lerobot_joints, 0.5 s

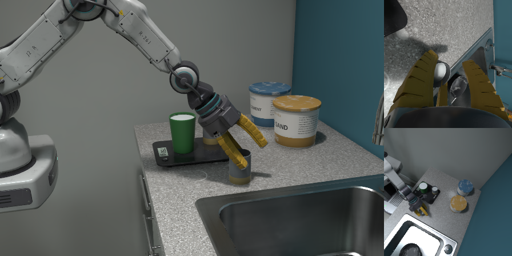R joints 13 43 97 3 90, 646 -138 68, 59 -14 -79, 77 -18 61, 59. Torso joints 528. Camera 330 -1017 477, 19 92 -34, 98 -21 -3
{"j1.pos": 13.3, "j2.pos": 42.7, "j3.pos": 96.6, "j4.pos": 3.0, "j5.pos": 89.8, "grip.pos": 59, "t1.pos": 527.7}

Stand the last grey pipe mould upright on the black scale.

{"j1.pos": 13.1, "j2.pos": 41.5, "j3.pos": 96.4, "j4.pos": 4.4, "j5.pos": 89.9, "grip.pos": 43, "t1.pos": 527.8}
